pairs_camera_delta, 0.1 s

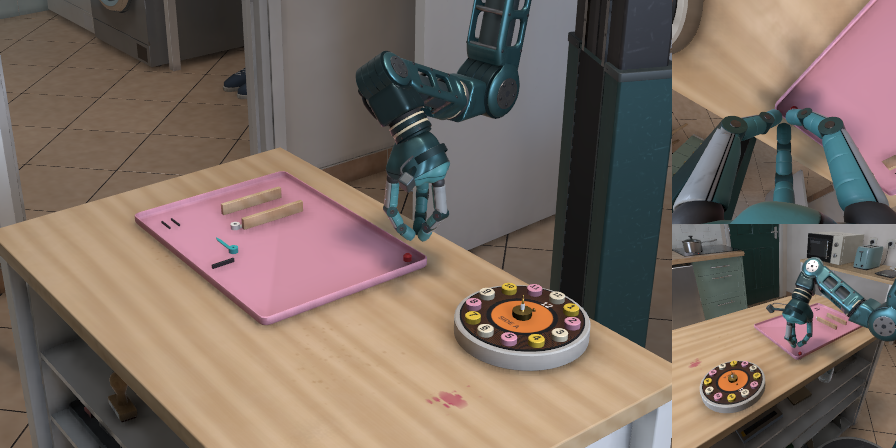R 127 8 1744, 2 90 44, -72 -29 63, 7, tips 0 -12 153, 10 6 153, -10 6 153. Base. Camera 860, -2 -89 -45

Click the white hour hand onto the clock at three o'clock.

position x=-13 y=-5 z=+19 rotation rx=+0.4 ry=+0.8 rz=+0.7 grip=-1 thumb thumb_x=+0 thumb_y=+1 thumb_z=+0 index index_x=+0 index_y=+0 index_z=-1 middle middle_x=+1 middle_y=+0 middle_z=+0 | base forward=+0 left=+0 turn_left=+0.0
